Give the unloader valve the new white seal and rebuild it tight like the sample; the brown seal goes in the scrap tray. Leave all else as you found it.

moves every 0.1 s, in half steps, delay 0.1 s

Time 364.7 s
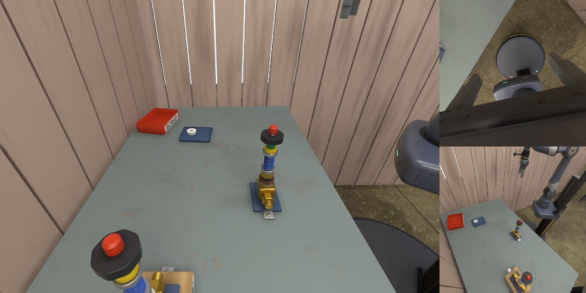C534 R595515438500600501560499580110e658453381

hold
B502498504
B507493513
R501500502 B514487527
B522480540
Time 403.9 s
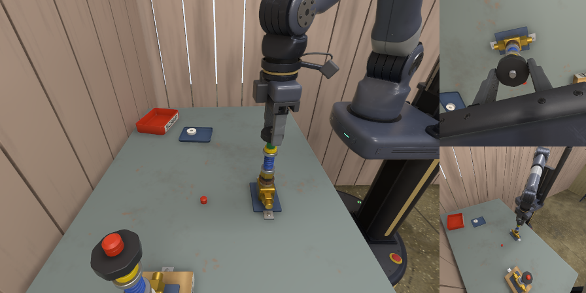C534 R527564352500600500515500401048e589468395

hold
hold
R502498501500502500514
R502498501500510500500
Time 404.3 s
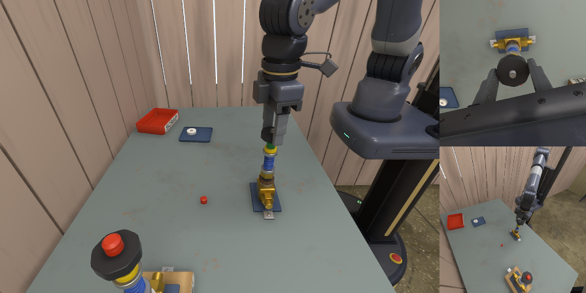C534 R527564352500600500519500402048e589468395

R501498502500548500500
R501498502500590500500
R501498504500608500500
R501498504500610500500
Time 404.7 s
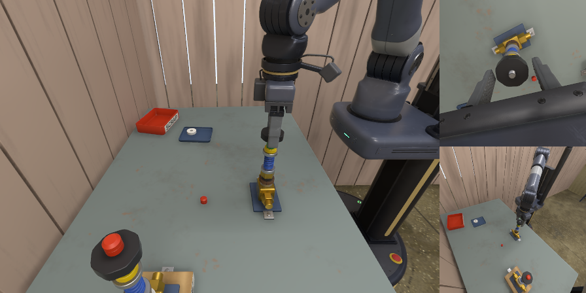C534 R527564352500600500473500404062e589468395

R501498502500612500500
R502500501499610498500
R502500501499612498500
R501498504502612499500
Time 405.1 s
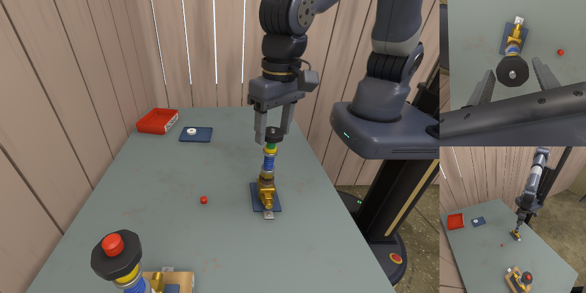C534 R527564352500600500411500455062e589468396

R501498502502612499500
R501498502500610500500
R501498502500610500500
R503498503500610500500
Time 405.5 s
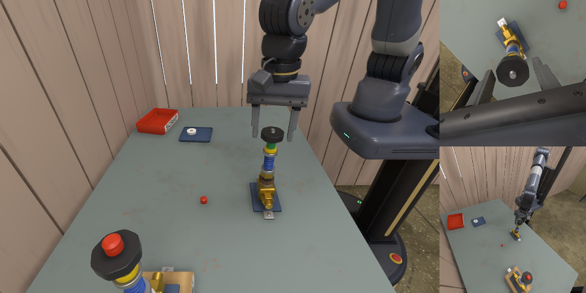C534 R527564352500600500403500526062e589468395

R502498501500612500500
R501498502500612500500
R501498502500612500500
R501500504499612498500
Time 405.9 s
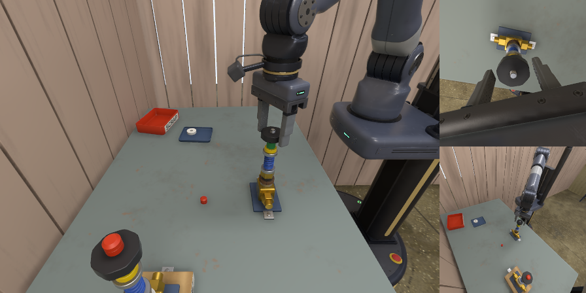C534 R527564352500600500464500593062e590468396

R503498503499610498500
R501498502502610499500
R502498501502610499500
R502500501500612500492
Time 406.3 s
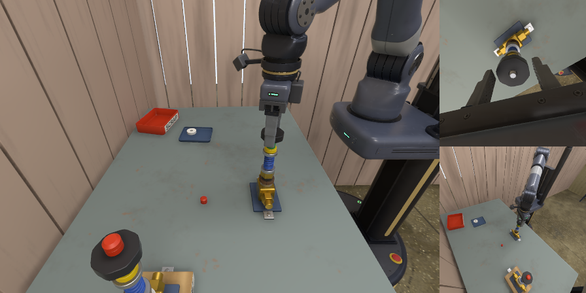C534 R527564352500600500545500589062e589468395

R501498502500612500500
R501498502500604500500
R501498502500564500500
R501498504500524500500
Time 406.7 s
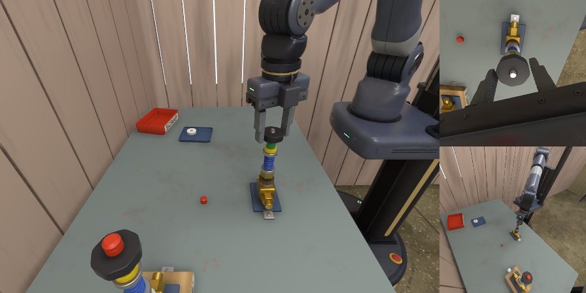C534 R527564352500600500594500533054e589468395

hold
R502498501500500500460
R502498501500500500460
R501498502500500500460
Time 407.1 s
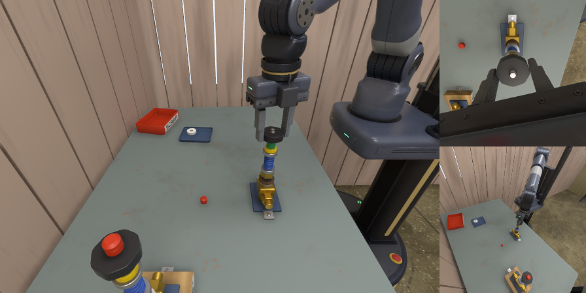C534 R527564352500600500596500529048e589468395

R501498502500500500490
R501498502501492502490
R501498502498452501490
R501498502498412501500
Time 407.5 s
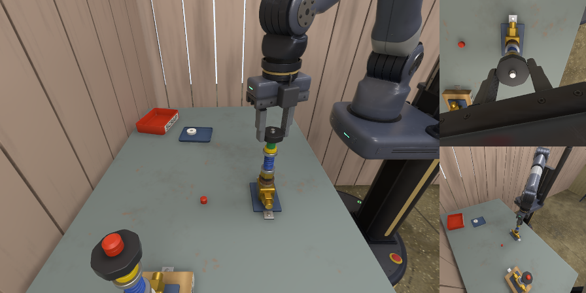C534 R527564352500600500594500535047e589468395

R501498502498392501500
R501498502498388501500
R501498502498388501500
R501498502498388501500
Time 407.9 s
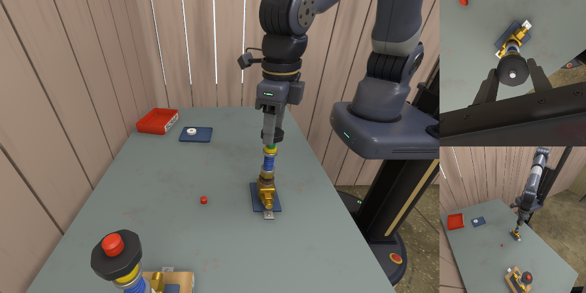C534 R527564352500600501541499591047e589468395

R501498502496388501500
R501498502496388499500
R500498500498388499500
R500498500498388499500
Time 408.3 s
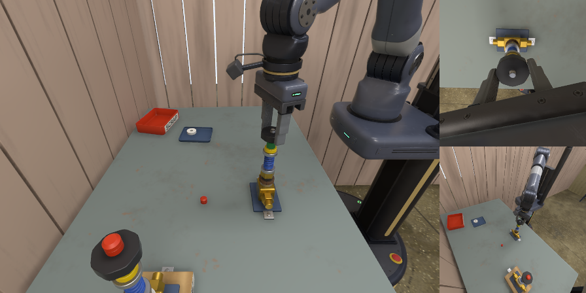C534 R527564352500600501459499591047e590468395

R500498500496388499500
R500498500498388499500
R500498500498388499500
R502498499497388497500
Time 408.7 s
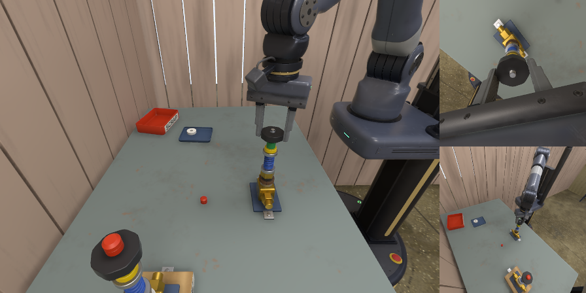C534 R527564352499600501405499530047e590468395

R502498499497390497500
R502498499499388496500
R502498499499388498500
R502498499499388498500
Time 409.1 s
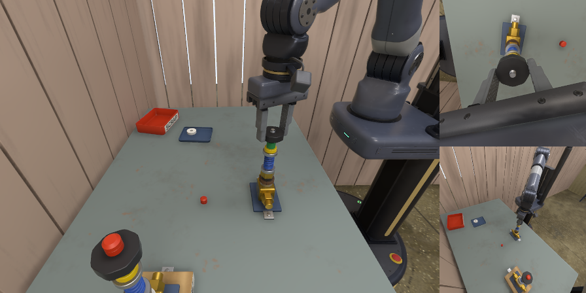C534 R527564352499600500409499459047e590468396

R502498501499388498500
R502498501499388498500
R502498501499388498500
R502498501499396498500
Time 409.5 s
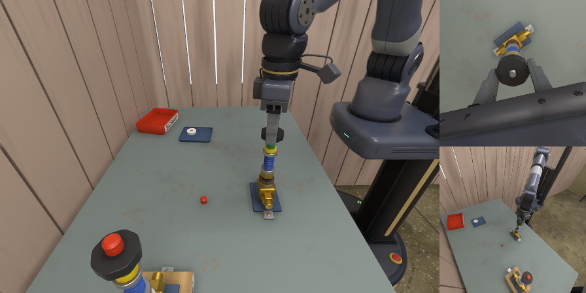C534 R527564352500600500479500402047e590468396

R502498501500434500500
R502498501500476500500
hold
hold
